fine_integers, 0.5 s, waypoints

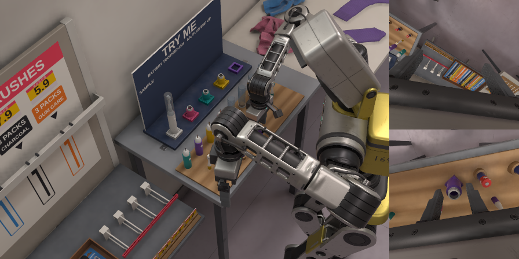R 322 -177 57, 0 0 -100, 33 95 0, 44. L 292 341 476, 0 0 -100, 0 100 0, 110. Base. Camera 114 1000 1514, 23 -59 -77, -96 -27 -8
32183,-17741,5732,-5201,-30975,23,4351,29224,34050,47615,-9,31407,-18,11000,0,0,0

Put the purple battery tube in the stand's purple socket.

32186,-17779,4874,-5207,-30997,10,2351,29216,34055,47613,-10,31408,-16,11000,0,4,2
